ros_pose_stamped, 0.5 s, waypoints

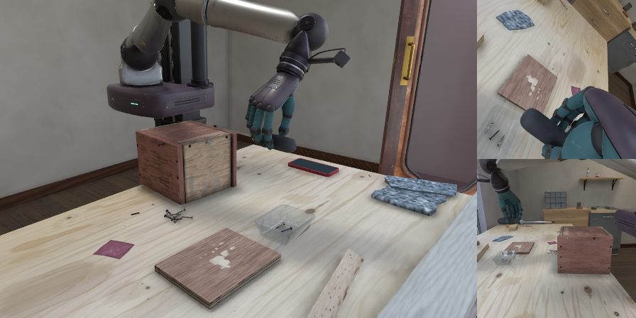R 194 630 205, -8 -7 -99, 99 -13 -8, 24, tips 15 26 124, 21 65 126, 4 66 125, -13 62 122, -28 61 109. Camera 825 1052 422, -73 -60 -32, -64 77 0
pose: {position: {x: 0.1939, y: 0.6296, z: 0.2052}, orientation: {x: -0.749, y: -0.661, z: 0.054, w: 0.002}}
gripper: {position: 0.0240}
thumb: {thumb_x: 0.0149, thumb_y: 0.0262, thumb_z: 0.1243}
index: {index_x: 0.0209, index_y: 0.0648, index_z: 0.1257}
middle: {middle_x: 0.0038, middle_y: 0.0657, middle_z: 0.1249}
ring: {ring_x: -0.0128, ring_y: 0.0617, ring_z: 0.1218}
little: {little_x: -0.0277, little_y: 0.0610, little_z: 0.1090}

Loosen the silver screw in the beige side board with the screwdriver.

pose: {position: {x: 0.1938, y: 0.6287, z: 0.2092}, orientation: {x: -0.752, y: -0.658, z: 0.031, w: -0.022}}
gripper: {position: 0.0093}
thumb: {thumb_x: 0.0170, thumb_y: 0.0630, thumb_z: 0.1092}
index: {index_x: 0.0204, index_y: 0.0438, index_z: 0.1176}
middle: {middle_x: 0.0044, middle_y: 0.0550, middle_z: 0.1209}
ring: {ring_x: -0.0120, ring_y: 0.0541, ring_z: 0.1191}
little: {little_x: -0.0275, little_y: 0.0618, little_z: 0.1090}
